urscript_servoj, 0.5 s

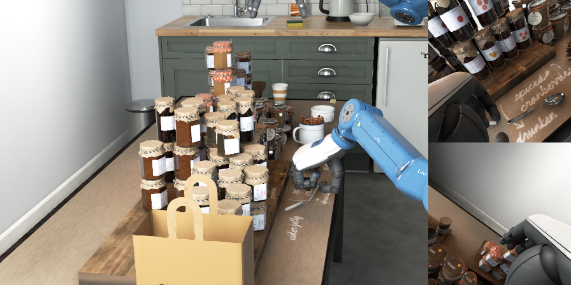R joints 52 58 -25 112 58 -95 32, 718 -419 465, 0 0 -100, 100 0 0, 136, tips 21 -15 175, 30 148 177, 6 149 178, -18 150 173, -40 147 146. L joints 22 34 -60 120 10 -71 61, 555 19 36, -3 -17 -99, -98 18 0, 11, tips 24 -43 154, 25 -90 157, 9 -61 105, -14 -57 94, -30 -55 84. Torso joints 465. Camera 423 1662 728, 23 -92 -31, -97 -23 -4
servoj([0.9030, 1.0062, -0.4303, 1.9584, 1.0189, -1.6640, 0.5556]) # right
rq_move(0) # right
set_thumb([0.021, -0.015, 0.175]) # right
set_index([0.030, 0.148, 0.177]) # right
set_middle([0.006, 0.149, 0.178]) # right
set_ring([-0.018, 0.150, 0.173]) # right
set_little([-0.040, 0.147, 0.146]) # right
servoj([0.3922, 0.5890, -1.0462, 2.0870, 0.1714, -1.2390, 1.0657]) # left
rq_move(234) # left
set_thumb([0.024, -0.043, 0.154]) # left
set_index([0.025, -0.090, 0.157]) # left
set_middle([0.009, -0.061, 0.105]) # left
set_ring([-0.014, -0.057, 0.094]) # left
set_little([-0.030, -0.055, 0.084]) # left
set_torso([0.465])

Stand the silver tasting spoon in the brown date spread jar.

servoj([0.9031, 1.0065, -0.4296, 1.9606, 1.0197, -1.6651, 0.5576]) # right
servoj([0.4066, 0.5143, -1.0731, 1.9755, 0.1626, -1.1691, 1.0230]) # left
